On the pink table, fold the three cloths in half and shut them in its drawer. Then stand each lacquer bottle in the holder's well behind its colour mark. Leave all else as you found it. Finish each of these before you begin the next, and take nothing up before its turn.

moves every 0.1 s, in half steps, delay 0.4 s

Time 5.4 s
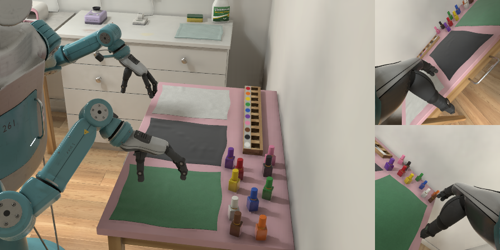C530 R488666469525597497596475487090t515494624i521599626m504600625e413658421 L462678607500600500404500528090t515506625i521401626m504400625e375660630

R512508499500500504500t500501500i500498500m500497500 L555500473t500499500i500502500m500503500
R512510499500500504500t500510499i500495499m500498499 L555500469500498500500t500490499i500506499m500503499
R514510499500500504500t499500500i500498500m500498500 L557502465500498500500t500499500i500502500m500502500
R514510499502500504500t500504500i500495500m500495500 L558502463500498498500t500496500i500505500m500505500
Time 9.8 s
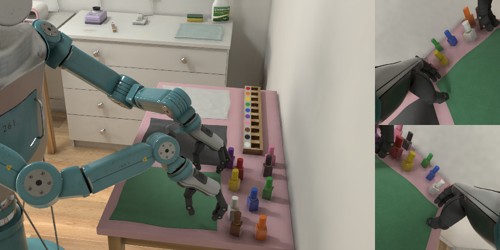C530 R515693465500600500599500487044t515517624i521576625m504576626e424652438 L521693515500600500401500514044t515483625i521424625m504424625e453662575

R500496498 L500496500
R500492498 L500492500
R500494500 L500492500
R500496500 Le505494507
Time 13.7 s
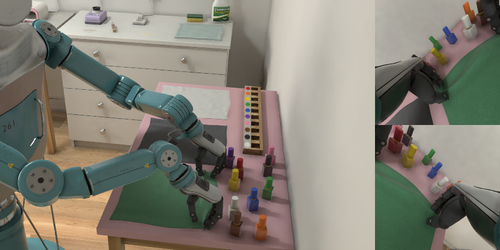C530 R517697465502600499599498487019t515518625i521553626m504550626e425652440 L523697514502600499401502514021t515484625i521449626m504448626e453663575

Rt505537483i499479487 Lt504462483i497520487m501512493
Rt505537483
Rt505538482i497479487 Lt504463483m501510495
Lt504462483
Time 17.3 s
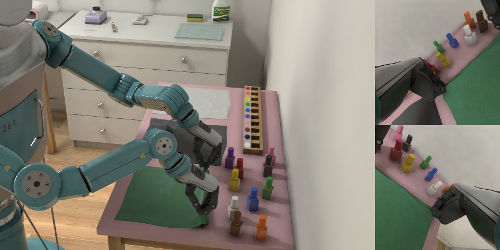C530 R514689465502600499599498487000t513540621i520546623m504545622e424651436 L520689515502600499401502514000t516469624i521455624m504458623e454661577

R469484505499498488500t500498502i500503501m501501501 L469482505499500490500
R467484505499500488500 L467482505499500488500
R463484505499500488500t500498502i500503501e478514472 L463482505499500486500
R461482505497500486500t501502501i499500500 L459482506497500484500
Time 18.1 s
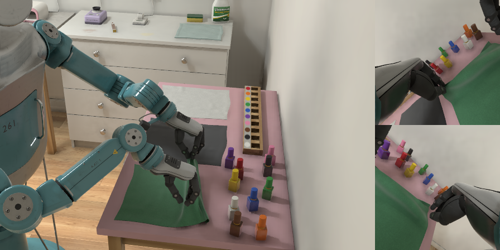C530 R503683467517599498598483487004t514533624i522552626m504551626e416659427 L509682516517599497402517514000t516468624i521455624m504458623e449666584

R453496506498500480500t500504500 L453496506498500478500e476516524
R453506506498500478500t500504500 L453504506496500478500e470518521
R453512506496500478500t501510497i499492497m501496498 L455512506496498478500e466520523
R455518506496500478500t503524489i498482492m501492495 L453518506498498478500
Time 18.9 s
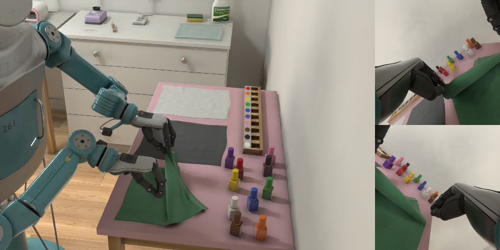C530 R484679469548587493587452489000t515542624i521550625m504549625e400669418 L490679519548587493413549511000t516468624i521454624m504458623e439672594

R465524505498500482500t501498500i502499500m500501501 L465526505498500482500
R467524505497500484500e462512495 L467526505497500484500
R470524503497500484500 L470524503497500486500
R474524504497500486500 L474524504497500486500
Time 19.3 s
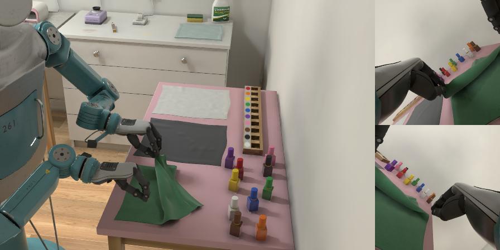C530 R476684470561579492578438490000t514544623i520551626m504549624e389675416 L481684520561579492422562511000t516467624i521454624m504458623e430677599

R478524502497500488500 L476522504499500486500
R482520502499500488500 L480520502499500488500e488504505
R484518503499500490500 L484518501499500492500
R490510501t501502499i500499499 L492512501
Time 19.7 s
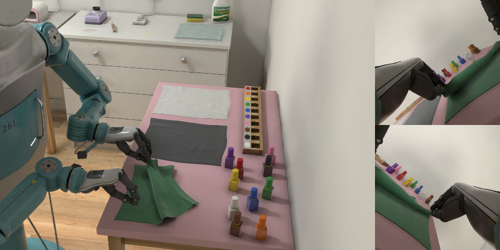C530 R469689471570570490570429491000t514540623i522550626m504550625e380679415 L475688521570570490430571509000t517467624i521454624m504458623e423679602

Rm500499499 L496506502500500498500
hold
L500500500
R500500500
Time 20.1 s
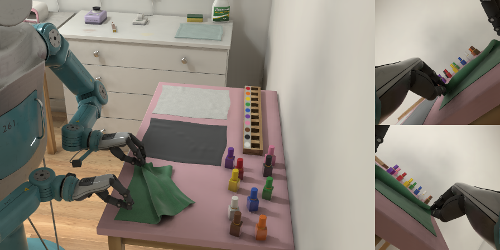C530 R466692472576564490564424492000t514540623i522550626m504550625e375680416 L471692522575565489436576509000t517467623i521454624m504458623e420680603

hold
hold
Ri500502500
hold
Rt501502499
hold
hold
hold
hold
hold
hold
hold
hold
Rt500502499
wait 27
Rt501503500
hold
R502498500t501502500i501503501m500501501
R504490500501500506500t501493501i502515504m500510502
R508480501503498512500t500479501i502526503m499523502
R510472503503498516500t500471501i501531501m500526501
R514468503502498520500t500477500i499524498m500524499
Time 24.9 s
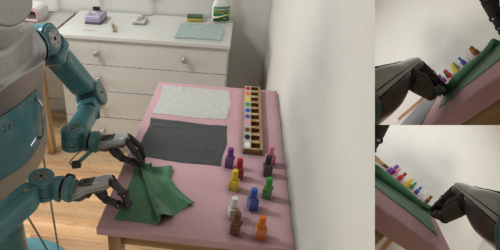C530 R465692472576564489564424492000t513539623i521548625m504549624e374681416 L471693522576564489436577509000t517467624i521454624m504458623e419680603

R518468506502496522500
R522470506502496524500t501496499
R526476506502498526500t501499500i499501499e556480507
R529480509504498526500t501500500
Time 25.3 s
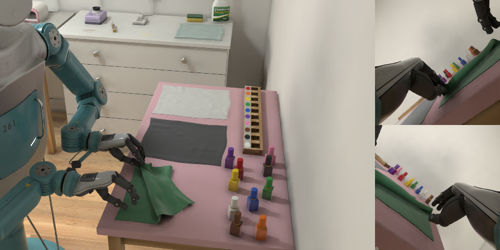C530 R467689472571570491570429491033t514522625i523570628m503569626e377680415 L471693522576564489436577509000t517467624i521454624m504458623e419680603

R533488511503496528500t501501500i499499499
R535494513501496528500
R539498514501496528500
R545500514501496528500
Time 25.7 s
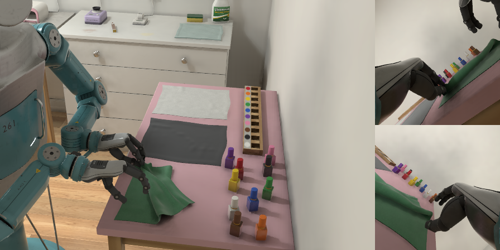C530 R471683473557582494581442492059t514510624i522584626m504583625e387677416 L471693522576564489436577509000t517467624i521454624m504458623e419680603

R549502516501496528500
R551504519501498528500
R550506521502498526500
R551508519502496524500
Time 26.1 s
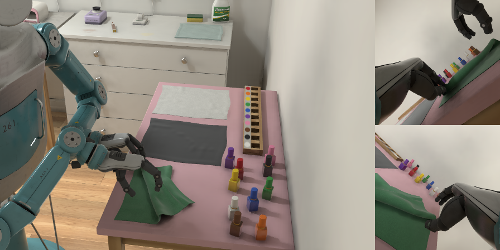C530 R477682476539592496592460494058t515510624i521583625m504583625e398672421 L471693522576564489436577509000t517467624i521454624m504458623e419680603

R549510518502496520500
R547512518502498518500
R541512516501498516500e535468531
R533510513501498514500
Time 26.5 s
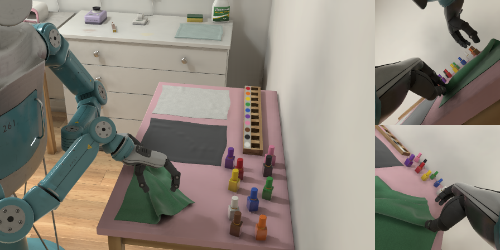C530 R487683480519598498598480495058t515511624i521583625m504583625e410666429 L471693522576564490436577509000t517467624i521454624m504458623e419680603

R520506506
hold
R500500500
hold
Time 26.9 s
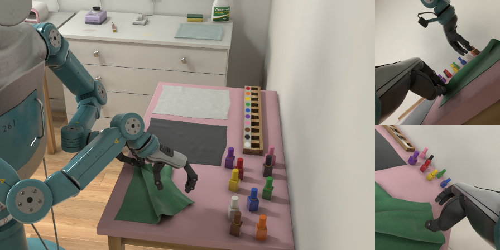C530 R496686484504600499600495498058t515511624i521583625m504583625e419660436 L471693522576564490436577509000t517467624i521454624m504458623e419680603

R500502500500498500500
R498510498500494500500
R499520494500488502500
R497528492500484504500
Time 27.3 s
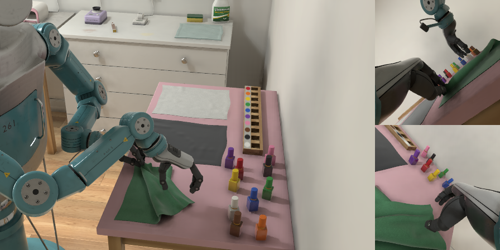C530 R499687485501600500600499498058t515511624i521583625m504583625e421658439 L471693522576564489436577509000t517467624i521454624m504458623e419680603

R495530491500482504500
R495528491500484502500
R497524494500486502500
R498520496
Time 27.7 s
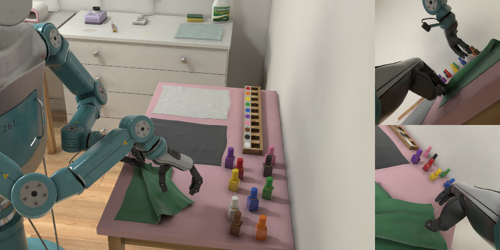C530 R499689484501600500600499503058t515511624i521583625m504583625e420659437 L471693522576564489436577509000t517467624i521454624m504458623e419680603

R500516498
R500512500
R500510500
R500508500
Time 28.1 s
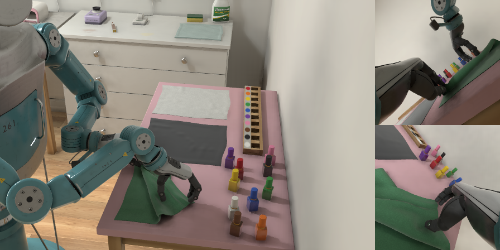C530 R498695483499600499599501514058t515511624i521583625m504583625e418660435 L471693522576564489436577509000t517467624i521454624m504458623e419680603

R500506500
hold
Ri500500501
Rt500501501i500501501m501501501
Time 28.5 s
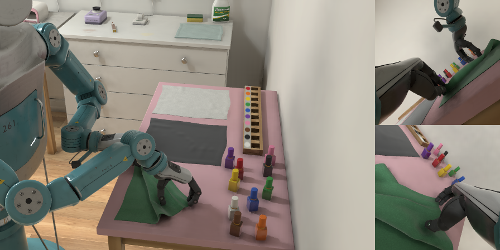C530 R498697483499600499599502515058t515511624i521583625m504583625e417661435 L471693522576564489436577509000t517467624i521454624m504458623e419680603

hold
Rt500504500i500497500m500497500
Rt500510500i500491500m500491500
Rt500511500i500490500m500489500
Rt501515498i500489499m500495499
Rt502529492i500478495m500490497
Rt504537486i499471491m500486496
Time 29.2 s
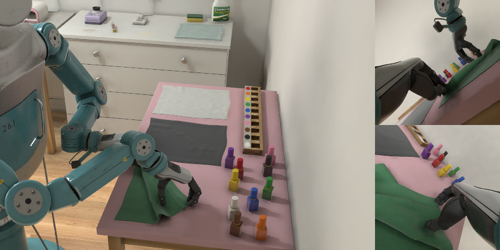C530 R498697483499600499599501515055t515512625i521581626m504582625e417661435 L471693522576564489436577509000t517467624i521454624m504458623e419680603

Rt503527490i499477493
Rt498479506i501514504m500505502
Rt498472507i501517504
Rt498470506i502519504m500509503
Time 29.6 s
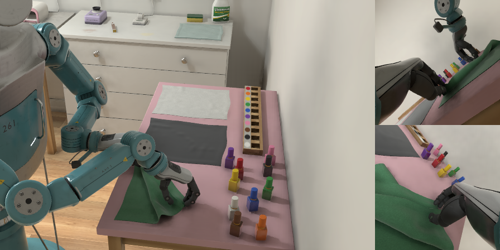C530 R498698483499600499599501515016t516536621i521565623m504569624e417662435 L471693522576564489436577509000t517467624i521454624m504458623e419680603

Rt499490502i501517503
Rt500498500i501513502
R500502500t500502500
R502502500t500502500i501510501
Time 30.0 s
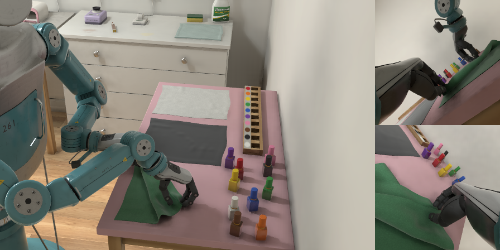C530 R497698483499600499599501515029t515525624i521567624m504570625e417662435 L471692522576564489436577509000t517467624i521454624m504458623e419680603

Rt500503500
Ri500505500
hold
Ri500502500
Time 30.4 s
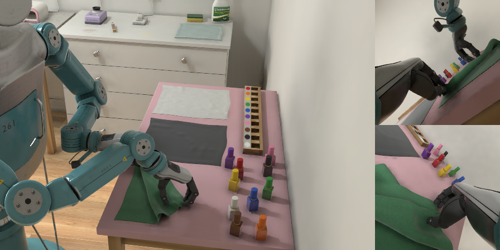C530 R497697483499600499599501515039t515520625i521575626m504572625e417661435 L471693522576564489436577509000t517467624i521454624m504458623e419680603

Ri500501500
Ri501500500
Ri500499500
Ri500498500
hold
Ri499497500
Ri499496500
Ri499496499
Ri500495499
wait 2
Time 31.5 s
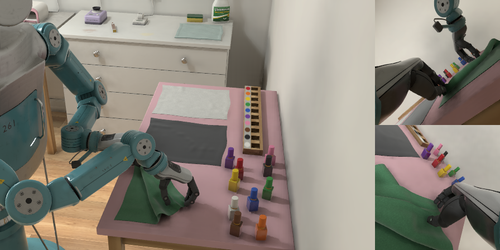C530 R498697483499600499599501515037t515522625i521575626m504572625e417661435 L471693522576564489436577509000t517467624i521454624m504458623e419680603

Ri500497500
hold
Rt500501500m500499500
Rt500506500i500494500m500495500
hold
Rt500506500i500493500m500495500
Rt500505500i500493500m500495500
Rt501508498i500492498m500497499
Rt502523492i499482494m500492497
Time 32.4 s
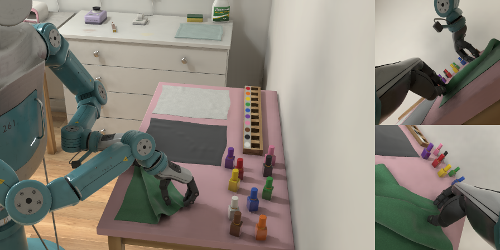C530 R498697483499600499599501515030t515525625i521570626m504569625e417661435 L471693522576564489436577509000t517467624i521454624m504458623e419680603

Rt503532486i499476491m500489496
Rt502521491i499485494m500492497
Rt502512495i499490496m500497499
Rt502505499i499493498m500500501
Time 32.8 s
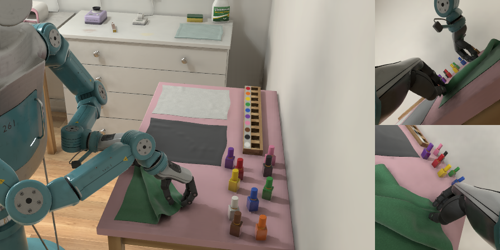C530 R498697483499600499599501515015t516533624i521563625m504564625e417661435 L471693522576564489436577509000t517467624i521454624m504458623e419680603

Rt502501500i500495499m500501501
Rt501498501i500496499m500501501
R500500500t501497502i500497500
Rt501496502i500499500m500501501
Rt501496502m500502502
Rt500497501i500501500m500501501
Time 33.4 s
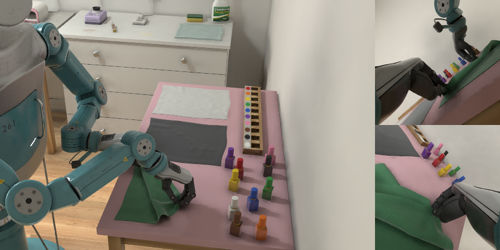C530 R498698483498600499599502515000t515544621i521557624m504557623e417661435 L471693522576564489436577509000t517467624i521454624m504458623e419680603

Rt500497501m500501501
hold
Rt500498501i500501501
hold
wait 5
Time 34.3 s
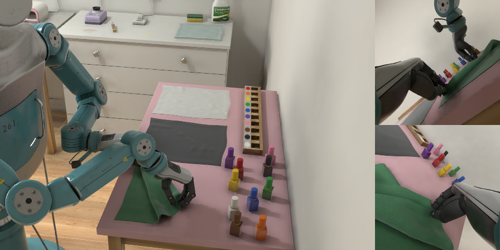C530 R498698483498600499599502515006t515537624i521557625m504558625e417661435 L471693522576564489436577509000t517467624i521454624m504458623e419680603

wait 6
Rt501506498i500496499m500498500
Rt502519493i499488495m500494498
Rt504530485i498480490m501490495
Rt505533481i498477488m501489494
Rt505531482
Rt505529483i496479489m500491496
Rt506529483i497478489
Rt506530483
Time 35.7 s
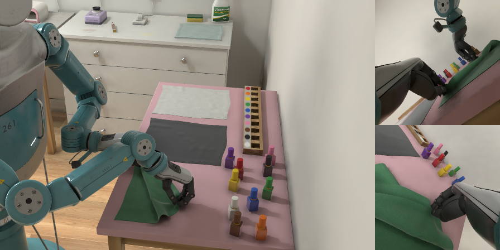C530 R498698483498600499599502515000t515544622i524554624m505553623e417661435 L471693522576564489436577509000t517467624i521454624m504458623e419680603

Ri498477488
Rm500490496
Ri498476488
Rm501490495
Rt507530483m502490495
hold
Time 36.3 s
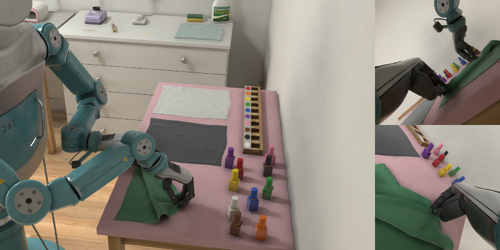C530 R498698483498600499599502515000t514545622i521554625m504554623e417661435 L471693522576564489436577509000t517467624i521454624m504458623e419680603

Rm501489495
R500498500
R498492500i498476487
R496484498
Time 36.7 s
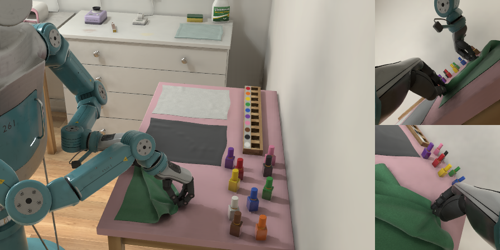C530 R498698483498600499599502515000t513546622i521553625m504553624e417661435 L471693522576564489436577509000t517467624i521454624m504458623e419680603

R494480497t507531482
R492476499
R494476499
R494476497
R496480498
